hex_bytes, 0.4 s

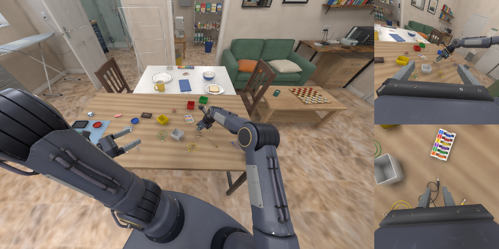R 90 665 567, -28 91 31, 75 0 67, 30. L -250 460 338, 73 15 67, 68 -26 -68, 110. Base. Camera 717, 0 75 67, 100 0 0

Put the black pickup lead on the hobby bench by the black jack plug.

78D6FC3FD800800800BAC800800800800800800000800800800
